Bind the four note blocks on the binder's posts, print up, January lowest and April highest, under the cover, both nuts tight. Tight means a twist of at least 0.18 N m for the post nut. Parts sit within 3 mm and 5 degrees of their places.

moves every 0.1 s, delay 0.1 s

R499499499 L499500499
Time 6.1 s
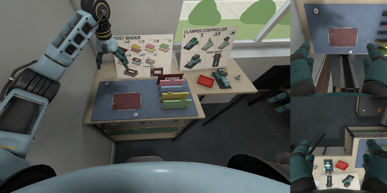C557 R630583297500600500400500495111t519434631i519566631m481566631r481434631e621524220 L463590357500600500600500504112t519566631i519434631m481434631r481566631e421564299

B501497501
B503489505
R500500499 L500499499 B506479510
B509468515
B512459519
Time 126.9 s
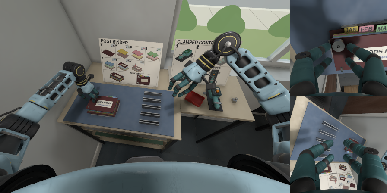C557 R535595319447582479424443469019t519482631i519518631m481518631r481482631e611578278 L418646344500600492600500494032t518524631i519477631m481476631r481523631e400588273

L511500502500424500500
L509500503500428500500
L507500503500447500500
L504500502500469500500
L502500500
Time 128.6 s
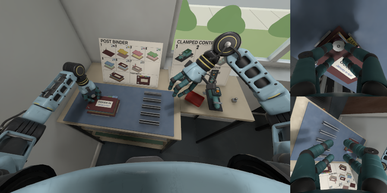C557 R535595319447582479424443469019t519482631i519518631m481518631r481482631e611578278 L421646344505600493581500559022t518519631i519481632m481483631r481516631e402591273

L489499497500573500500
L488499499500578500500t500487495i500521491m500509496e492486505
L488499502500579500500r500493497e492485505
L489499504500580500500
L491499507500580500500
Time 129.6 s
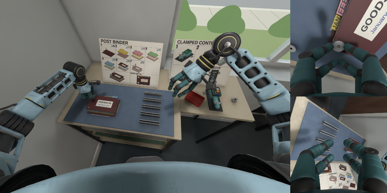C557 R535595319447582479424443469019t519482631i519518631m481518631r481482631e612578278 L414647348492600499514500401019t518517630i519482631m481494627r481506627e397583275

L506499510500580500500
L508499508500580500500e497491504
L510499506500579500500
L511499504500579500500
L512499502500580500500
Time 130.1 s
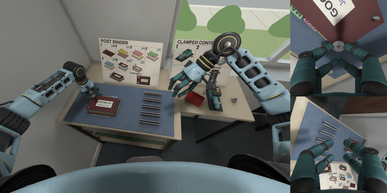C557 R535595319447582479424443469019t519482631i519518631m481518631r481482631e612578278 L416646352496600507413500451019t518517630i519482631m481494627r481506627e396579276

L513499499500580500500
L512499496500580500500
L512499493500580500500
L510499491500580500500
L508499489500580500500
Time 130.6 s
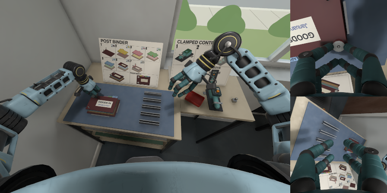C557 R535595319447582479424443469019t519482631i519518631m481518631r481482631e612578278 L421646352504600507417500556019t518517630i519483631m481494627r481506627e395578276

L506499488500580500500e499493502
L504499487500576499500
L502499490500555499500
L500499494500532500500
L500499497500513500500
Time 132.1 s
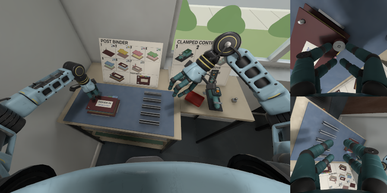C557 R535595319447582479424443469019t519482631i519518631m481518631r481482631e612578278 L422646350507600504447501585029t518523631i519478631m481487628r481512628e395577276

L491499506500424501500m500492502r500508502e502502501
L489499503500423500500r500505501
L489499501500424500500m500497501
L489500498500424500500
L489500496500424500500
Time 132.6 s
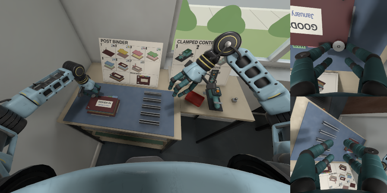C557 R535594319447582479424443469019t519482631i519518631m481518631r481482631e611578278 L418646353500600508400500496031t518523631i519476631m481478631r481522631e395578276

L490500494500423500500m500499500r500501500
L492499492500423501500
L493499490500423501500
L495499489500424501500e503503500
L497500488500424500500e503504500
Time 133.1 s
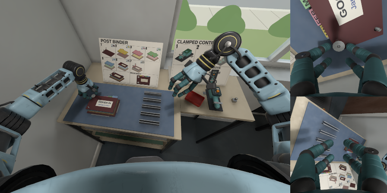C557 R535594319447582479424443469019t519482631i519518631m481518631r481482631e612578278 L414646350493600503454500411031t518523631i519476631m481477631r481523631e396581275

L499499488500424500500
L502500487500423500500
L504499488500423500500
L507499489500424501500
L509500491500424500500
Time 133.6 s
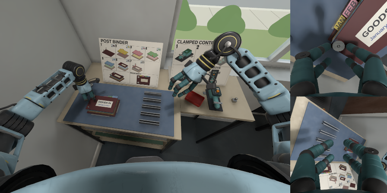C557 R535595319447582479424443469019t519482631i519518631m481518631r481482631e612578278 L415646345494600495563500422031t518523631i519476631m481476631r481523631e398584274

L510500493500424500500
L511500494500424500500
L511499497500423501500e508509499
L511499499500423501500e508509500
L511500502500423500500e509509500
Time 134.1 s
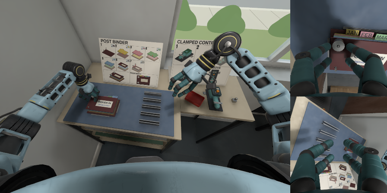C557 R535595319447582479424443469019t519482631i519518631m481518631r481482631e612578278 L419646344501600492600500505031t518523631i519476631m481476631r481523631e400588273

L510501504500428500500
L507501503500447500500
hold
hold
L501500499500496500500
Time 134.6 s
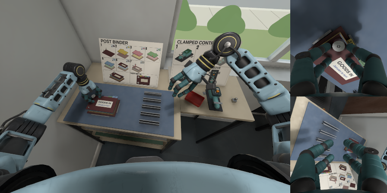C557 R535595319447582479424443469019t519482631i519518631m481518631r481482631e611578278 L422647345506600494568500573031t518523631i519476631m481476631r481523631e403591273

hold
L500499499
hold
L499499499500502500500t500496500i500505500m500505500r500496500
L499499498500504500500
L499500498500506500500t500496500i500505500m500505500r500496500
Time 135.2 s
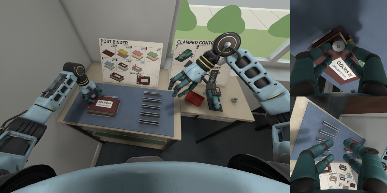C557 R535595319447582479424443469019t519482631i519518631m481518631r481482631e611578278 L422647345506600494567500574027t518521631i519478631m481478631r481522631e403592273

L499499498500507500500t500496500i500505500m500505500r500496500
L499499497500514500500t500501500m500504500r500496500
L497499496500525500500t501500500i500502499m500501500r500500501
L496500495500539500500t500495498i500509497m500507498r500494498
L493500496500553500500t500489497i500516494m500513495r500487495
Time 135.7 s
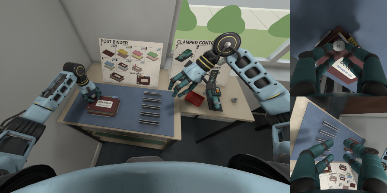C557 R535595319447582479424443469019t519482631i519518631m481518631r481482631e611578278 L421647344504600493584500555022t519520631i519482631m481484631r481517631e402591273

L491499497500563500500t500486495i500520491m500517492r500482492
L490499498500569500500r500487494
L489499500500572499500t500487495i500521491m500508496r500492496
L490499502500572499500r500493497e492487504
L490499504500572500500
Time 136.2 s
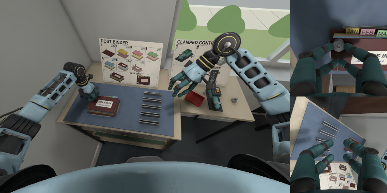C557 R535595319447582479424443469019t519482631i519518631m481518631r481482631e612578278 L417647344498600492597500476019t518518630i519482631m481495627r481507627e400588274

L492499506500572500500
L493499507500572500500
L495499508500572500500
L497499509500573500500
L499499509500573500500
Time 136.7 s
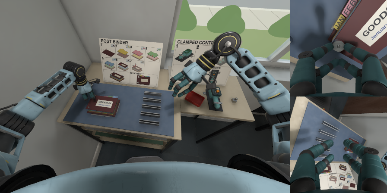C557 R535595319447582479424443469019t519482631i519518631m481518631r481482631e612578278 L414647347492600498524500403019t518518630i519482631m481495627r481507627e397583275

L502499509500573500500
L504499509500572500500
L504499507500560500500
L504499503500539500500
hold
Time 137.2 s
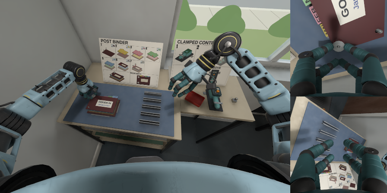C557 R535595319447582479424443469019t519482631i519518631m481518631r481482631e612578278 L415647351493600505443500418019t518518630i519482631m481495627r481507627e396581275

L501499499
hold
hold
hold
L500498497500492500500t500490497i500516494m500506498r500495498e500497502
L499497496500482500500t500497499i500506498m500502499r500498499
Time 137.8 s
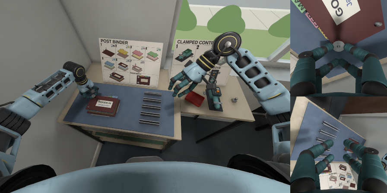C557 R535595319447582479424443469019t519482631i519518631m481518631r481482631e612578278 L415647351494600506436500424019t518518630i519482631m481495627r481507627e396580275

L498497494500463500500t500501500i500499500m500499500r500501500
L497497491500447500500t500503500i500497500m500497500r500503500
L498498489500434500500t500505500i500495500m500495500r500505500
L499499488500428500500
L501500488500426500500t500501500
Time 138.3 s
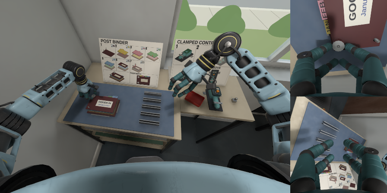C557 R535595319447582479424443469019t519482631i519518631m481518631r481482631e611578278 L414646349492600502480500402026t518521630i519479631m481492627r481509627e396581275

L503500488500426500500m500491502r500508502
L506500489500426500500t500500501m500490503r500509503e505507500
L508499490500426500500m500490503r500509503
L509499492500425500500t500501500m500493502r500506502
L511500494500425500500r500504501
